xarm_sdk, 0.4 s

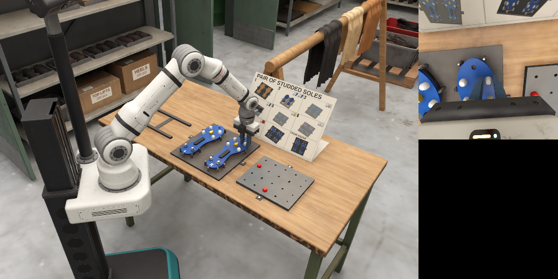R 616 210 32, 1 0 -100, 65 -76 0, 22. Base. Camera 228 -1059 1022, 14 79 -59, 99 -17 0
arm.set_servo_cartesian([616.4, 209.7, 32.3, 179.7, -0.5, 40.3])
arm.set_gripper_position(171)
base.move(0.0, 0.0, 0.0)

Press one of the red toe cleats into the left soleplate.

arm.set_servo_cartesian([620.0, 189.0, 63.4, 179.7, -0.5, 40.3])
arm.set_gripper_position(233)
base.move(0.1, 0.0, 0.0)
